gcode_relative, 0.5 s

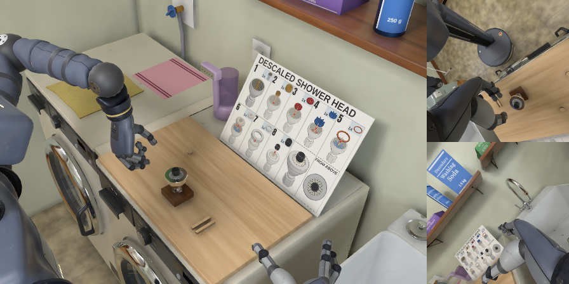R 457 -273 316, 50 86 -10, 86 -51 -7, 96, tips 15 -12 123, 21 106 124, 4 106 125, -13 107 122, -28 104 102. L 424 190 216, 70 -7 -71, 70 23 67, 34, tips 16 -23 124, 23 -71 126, 6 -71 125, -10 -41 66, -22 -39 60. Camera 89 -569 930, 44 63 -64, 82 -57 0

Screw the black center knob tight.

M2
